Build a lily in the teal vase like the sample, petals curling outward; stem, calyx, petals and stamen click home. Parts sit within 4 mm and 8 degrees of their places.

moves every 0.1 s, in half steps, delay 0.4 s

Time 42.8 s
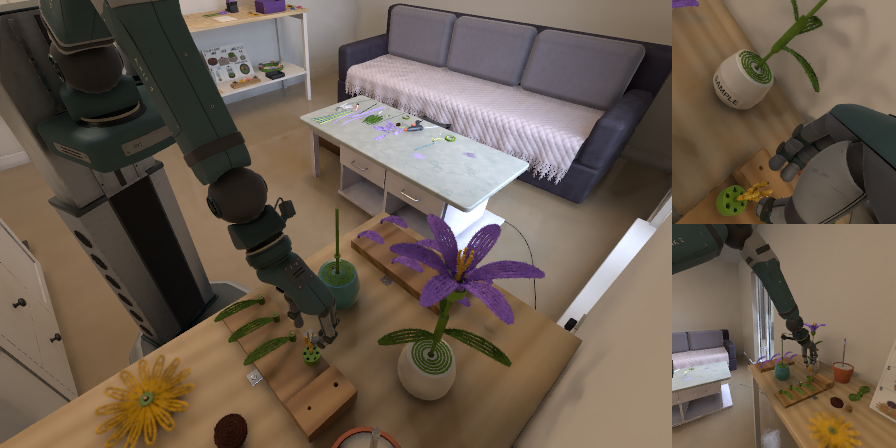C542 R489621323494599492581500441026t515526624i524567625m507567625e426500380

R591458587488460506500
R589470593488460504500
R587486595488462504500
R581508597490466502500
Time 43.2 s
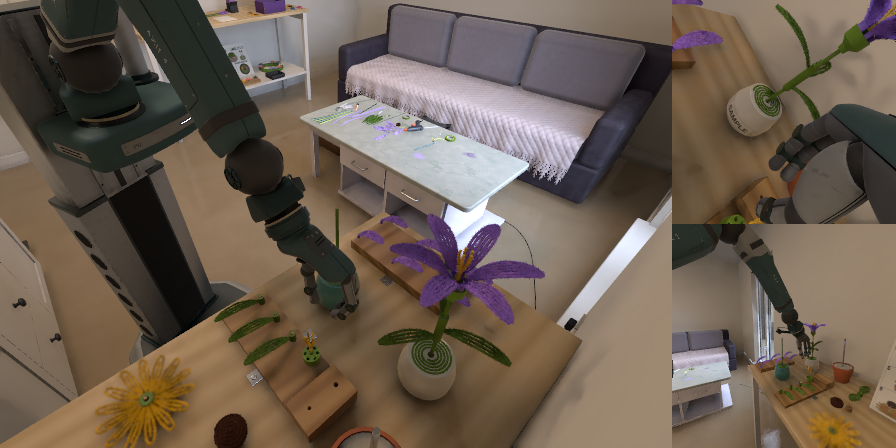C542 R500612334493599485590500457026t515526624i524567625m507567625e428495388

R575528595492470502500
R565546589496474500500
R559554585496478500500
R553558581498480500500
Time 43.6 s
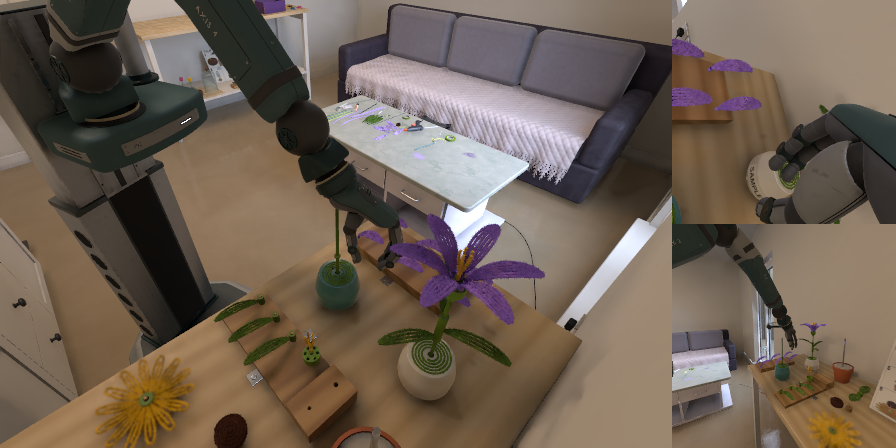C542 R519609354496597475599500486026t515526624i524567625m507567625e434496396

R549556576498482500500
R539546560498486498500
R528532542498490498500
R514516522
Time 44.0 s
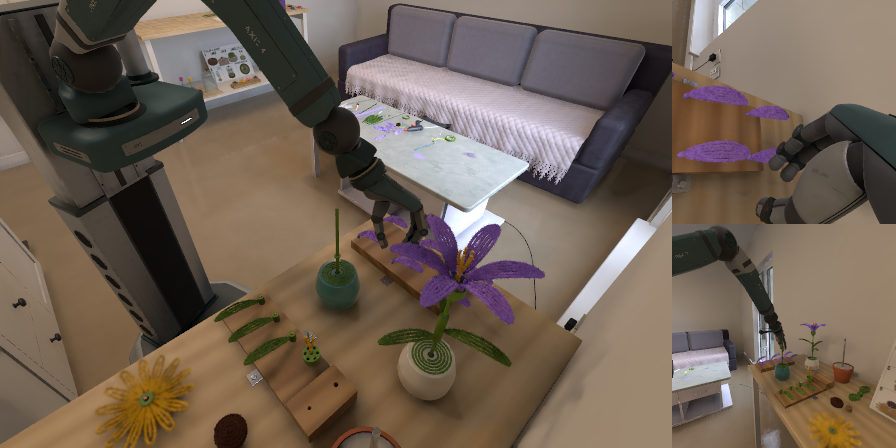C542 R530619369499596472600501500026t515526624i524567625m507567625e444504402

R504504510500498500500
hold
hold
R500514500t501495500i500505500m500505500
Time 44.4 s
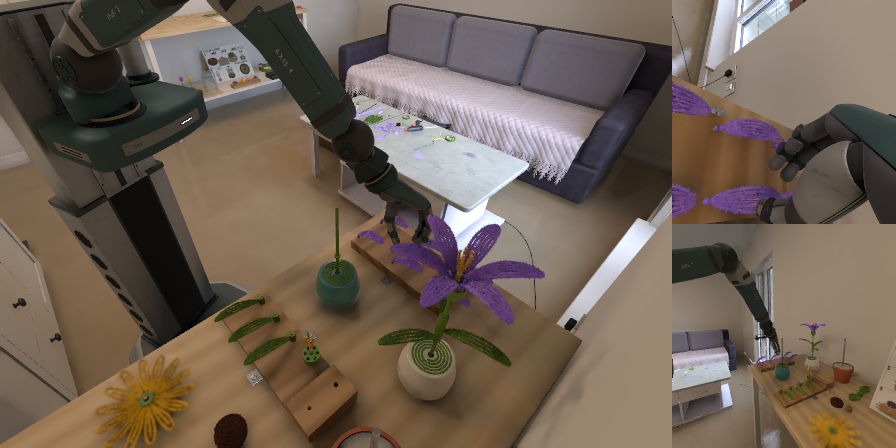C542 R536626378502596471600500508026t515526624i524567625m507567625e449510405

R500530498
R496542494498500498500
R490544488498502498500
R480528478500504498500
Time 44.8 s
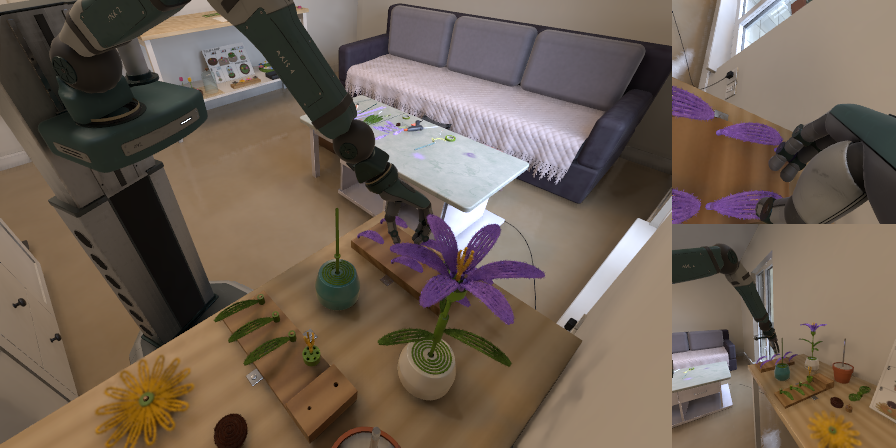C542 R536627378502596471600501508028t515525624i524568625m507568625e449511405

R476510472500506500500
R476500470500506500500
R482500474500506500500
R490500484
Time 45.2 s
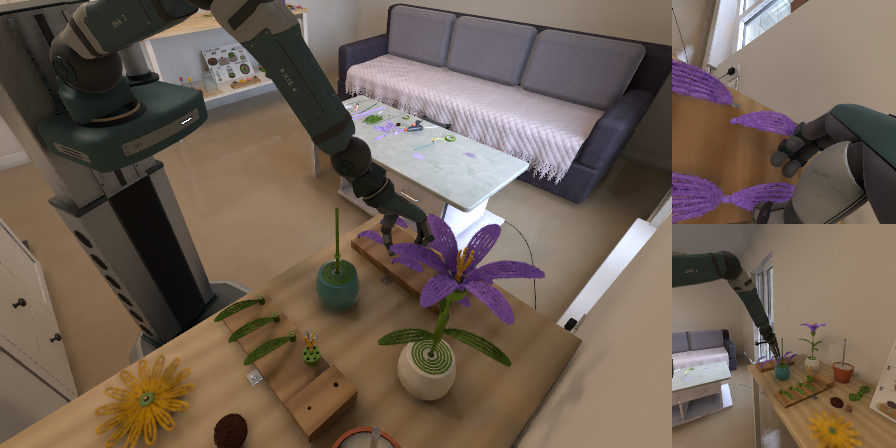C542 R534635376502595470600500506036t515522624i524572625m507572625e451515403

hold
hold
hold
Rt500505500i500496500m500495500
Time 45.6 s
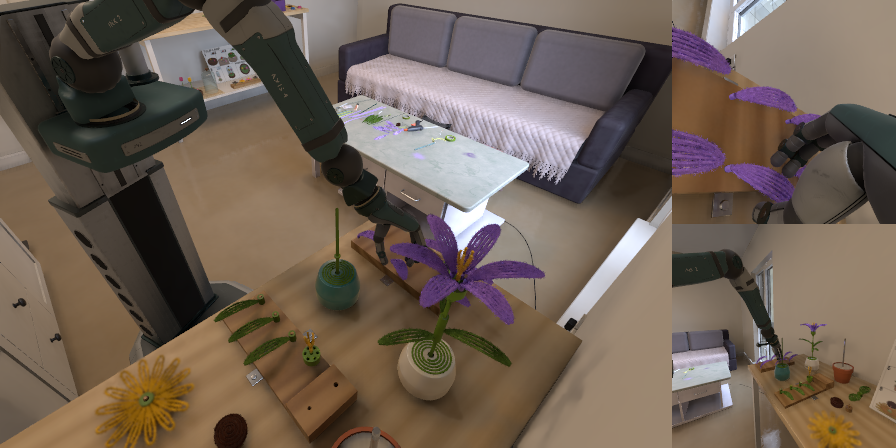C542 R530635371501595470600500503036t515521624i524572625m507572625e450514401

hold
Ri500496500m500495500
Rt500503500i500496500m500496500
Rt500503500i500496500
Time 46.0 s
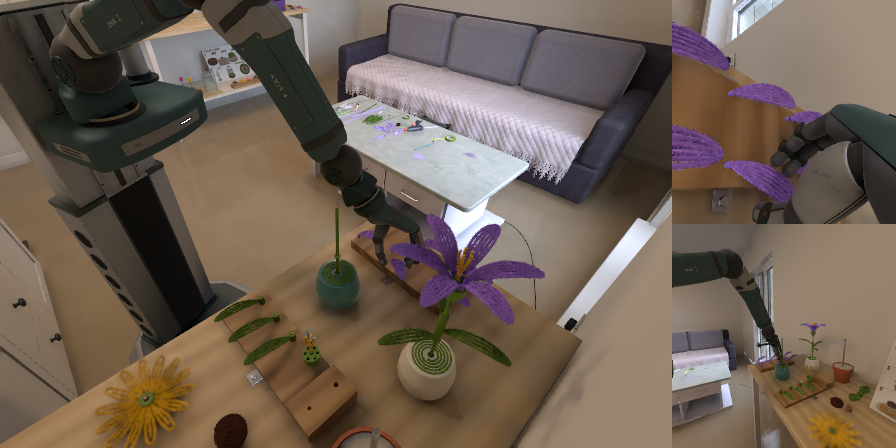C542 R530635371501595470600500503034t516522624i524572625m507571625e450514401

Rt500499500i499500500m500499500
Rt500503500i500499500m500498499
Rt500507498i500498499m500496498
Rt500509498i500496499m500495498
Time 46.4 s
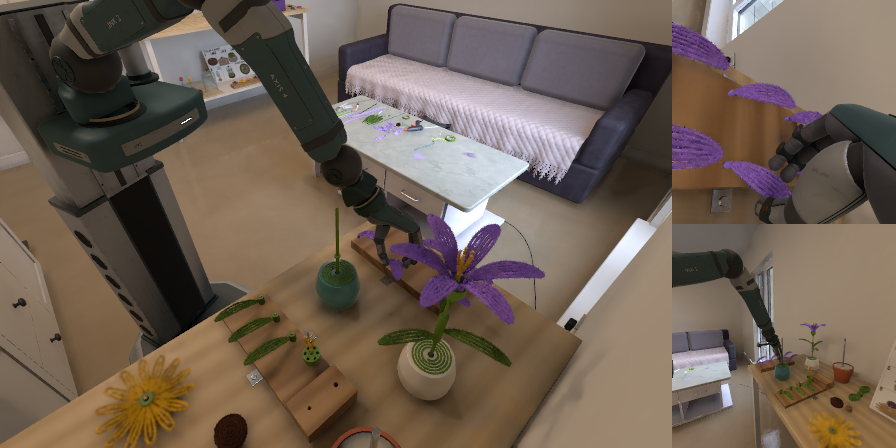C542 R530635371501595470600500503024t516527624i524566625m507566626e450514401

hold
Rt500508498i499496499m499494498
hold
hold
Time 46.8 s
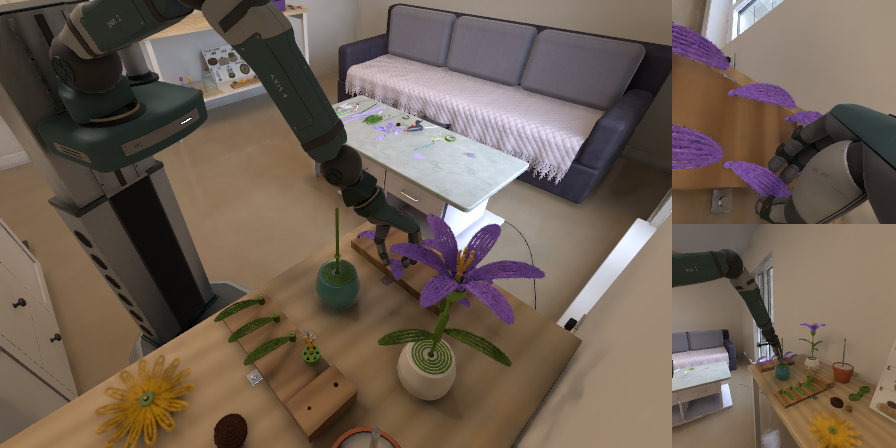C542 R530635371501595470600500503022t516529624i524565625m507565625e450514401

hold
hold
hold
R500494500
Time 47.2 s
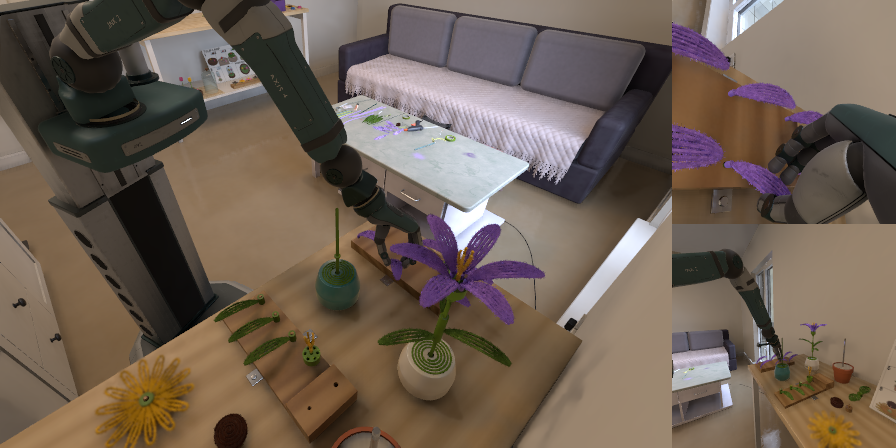C542 R530635371501595470600500503019t515530623i523564625m506563625e450514401

R500482500i500497500m500496499
R496468494t501507499
R490454486500504500500i500497499m500496499
R478436468500506500500t500507499i500496499m500495499
R464416450500510500500t500506499
R453406430500514500500t500504499i500498500m500497499
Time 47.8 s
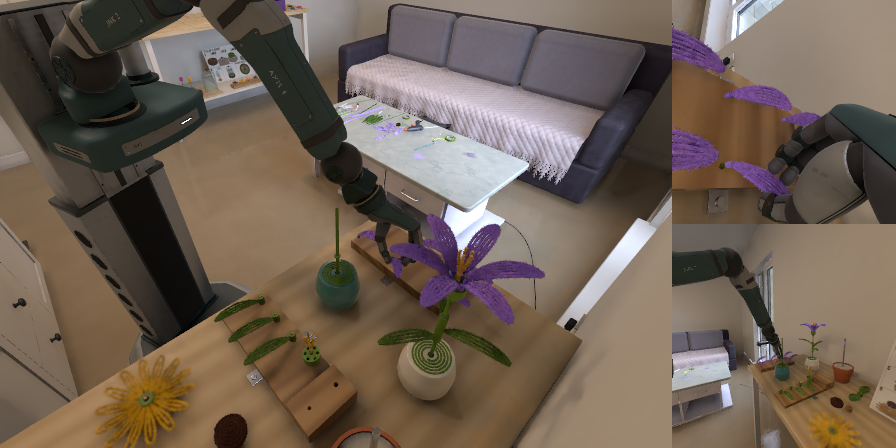C542 R530631370501595470600500503017t515531623i523564625m506563625e448512401

R441410415500518500500t500502499i500499500m500498499
R429428403500520502500t500501500
R421450395500522502500m500499500
R417472389500524502500t500501500i500500499
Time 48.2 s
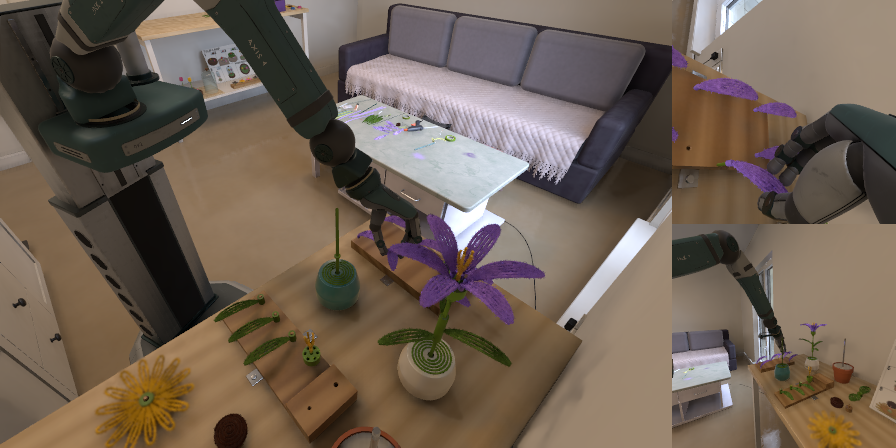C542 R524615361500595470600499496017t515531624i524563625m506562625e440500399

R415488385498524500500t500501500i500501500
R413498383498524500500
R411502385498524502500t500500499m500499500
R411514387498522502500
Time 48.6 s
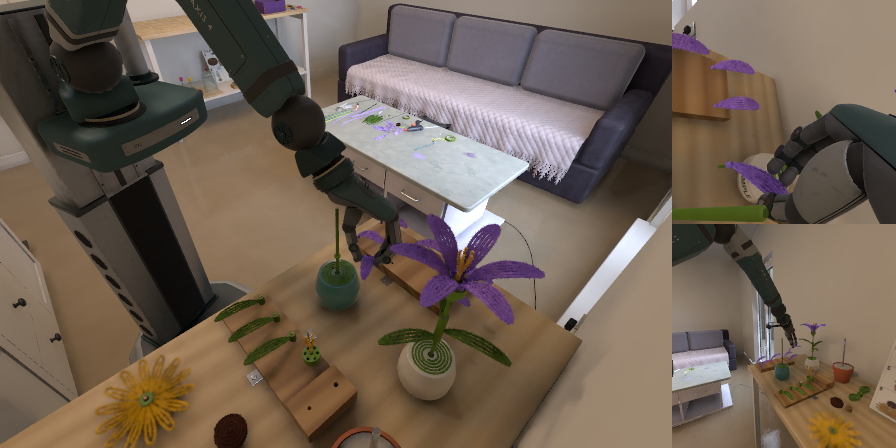C542 R508604341494595470598500480018t515530624i524563625m506562626e429492394

R413530393496522502500
R431556419496516502500
R462582462t500504500i500498500m500498499
R490584500498500502500t500506499i500497499m500497498
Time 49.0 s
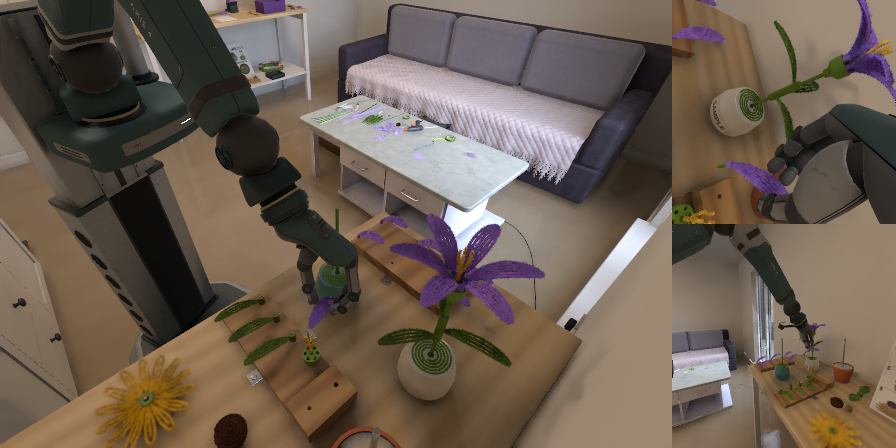C542 R491605318489595471593500464019t515529624i524564625m506563626e422493384

R504560518498496500500t500507499m500496498
R506530518498496500500t500504500m500497499
R504510510t500502499i500500501m500498499
Rt500501500i500501501
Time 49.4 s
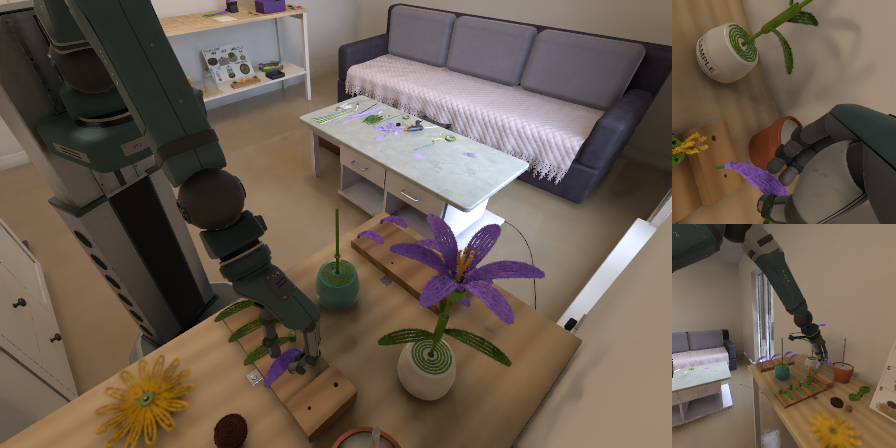C542 R482619308486595470591500458018t515530624i524563625m507562626e423501376

Rt499500500m500498499
Ri500501500
R500500504502502498500m500499500
R498502506502506496500t500501500
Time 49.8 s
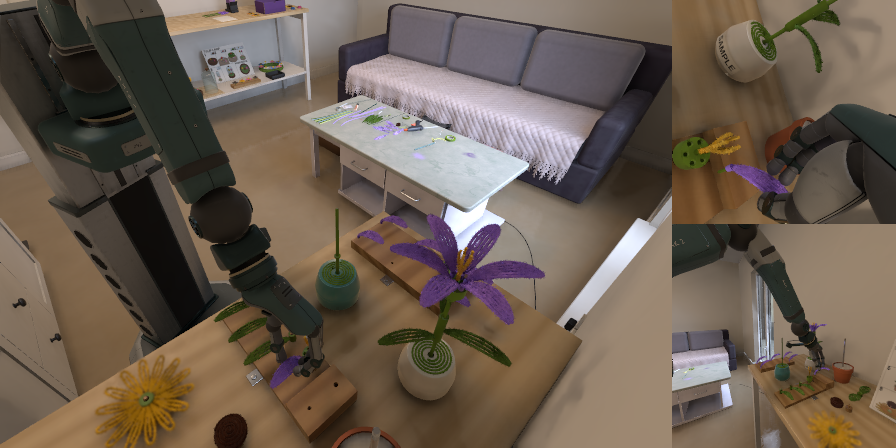C542 R483623310487594469591500460017t516530624i524562625m507563625e425503375

R496502512504508494500
R496502516506512490500
R496502516506512490500
R496502514506512492500t500501500
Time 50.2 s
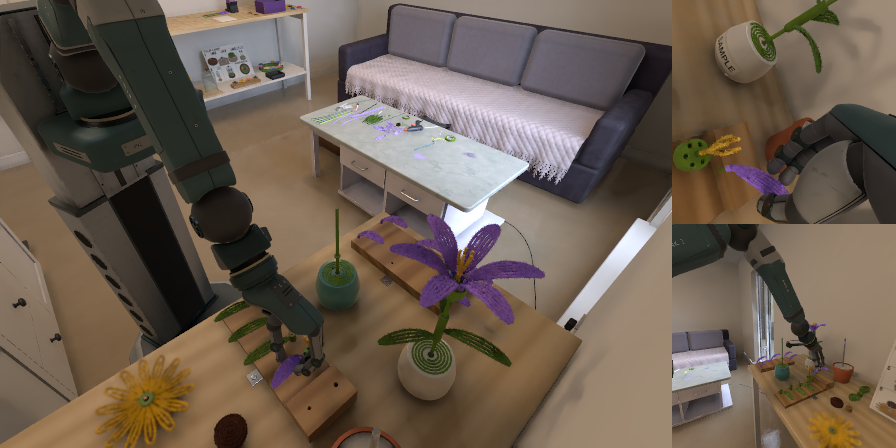C542 R483623311488595471591499458019t515529624i524563625m507563626e425503376

R498500508504508494500
hold
R500502500i500501500
R502506498
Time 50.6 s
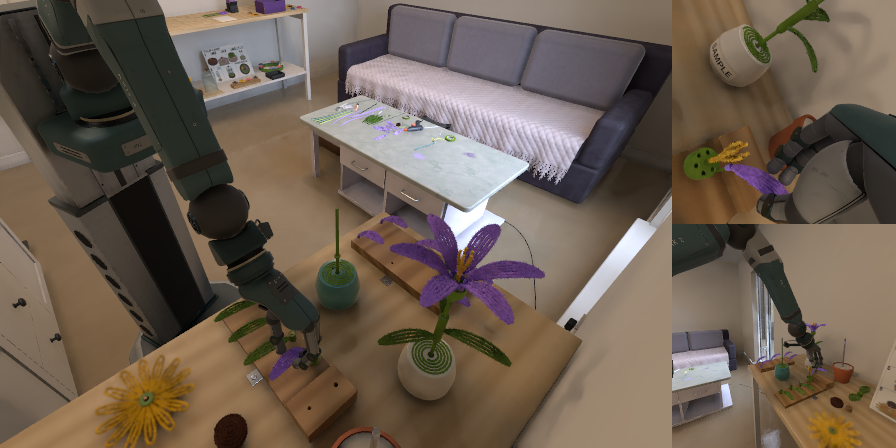C542 R482623314491597475587495451019t515529624i524563625m507563626e424502376

R504510496
R504510496
R502510498
R502510498
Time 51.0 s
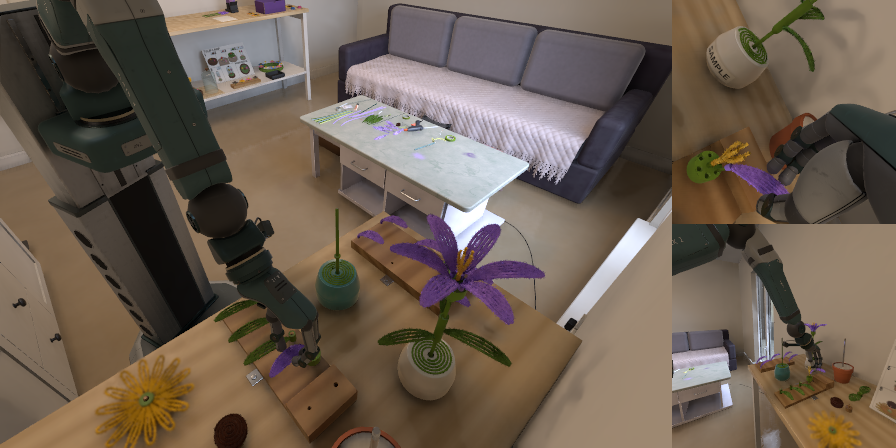C542 R482624315492597476586494449020t515529625i524564625m507563626e425502376

R502512500
R502512504
R500510506
R500506504500500500500
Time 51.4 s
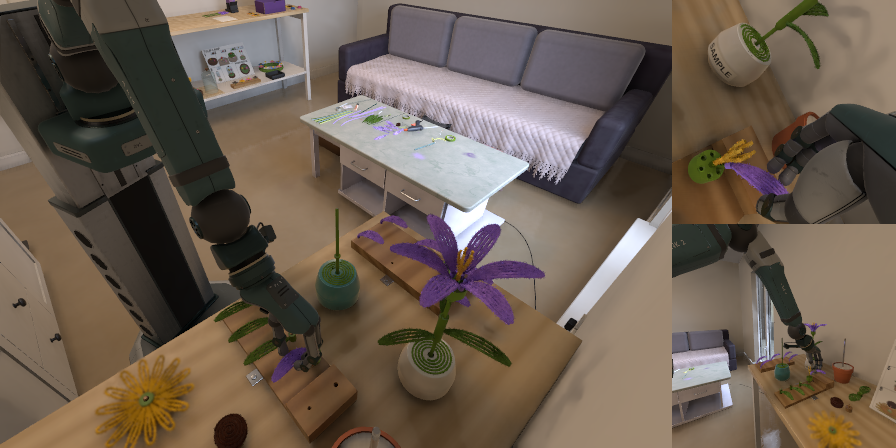C542 R483626314492597476586495449020t515529625i524564625m507563626e426504375

hold
hold
R500500500
R498496498
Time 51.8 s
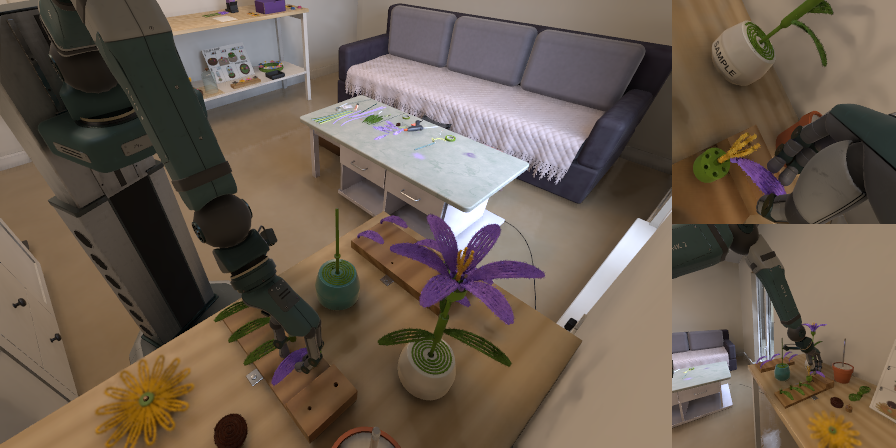C542 R483628315492597476586494449020t515529625i524565625m507562626e426505375

R498486492
R498482490498498502500
R498484490494492506500i500499500
R498488492492486508500
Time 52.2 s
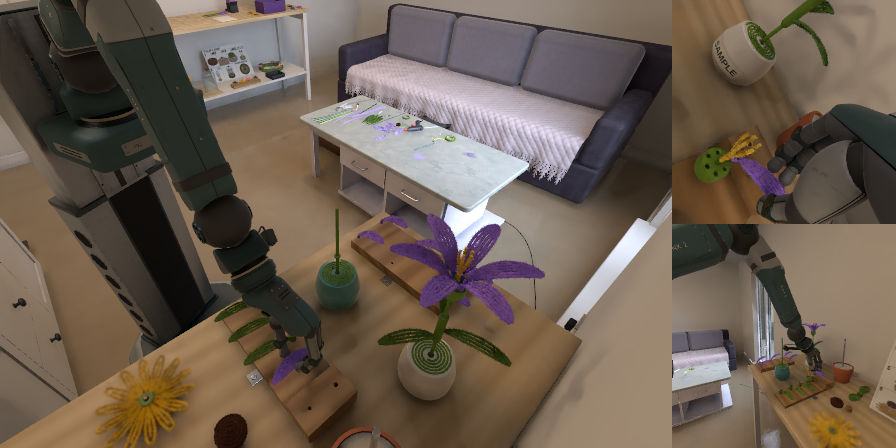C542 R483628315492597476586494449020t515529625i524565625m507562626e426505375

R498490492490484510500
R498492494490484510500
R498496496490486508500
R500500498492486508500
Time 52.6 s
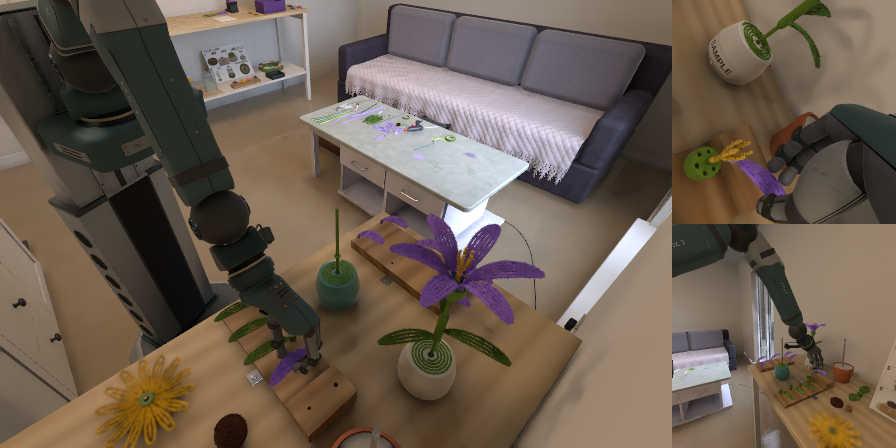C542 R482625313490596472589496454020t515528625i524564625m507562626e425503375

R500502500492488508500
R498500500494492506500
R498500500
hold
